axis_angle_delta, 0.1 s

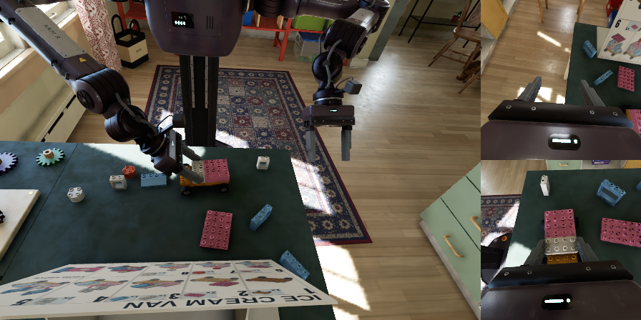R 499 24 54, -8 68 -73, 99 12 1, 62. L 534 342 148, 70 6 -71, 9 -100 0, 77. Base. Camera 942 61 553, -69 12 -72, 6 99 10

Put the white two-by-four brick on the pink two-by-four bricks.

right position: 0.0 -0.1 -0.2; rotation: -0.96 0.29 0.00 0.6; gripper: 5.2
left position: 0.0 0.0 0.1; rotation: 0.86 -0.50 -0.11 0.1
base: 0.0 0.0 0.0
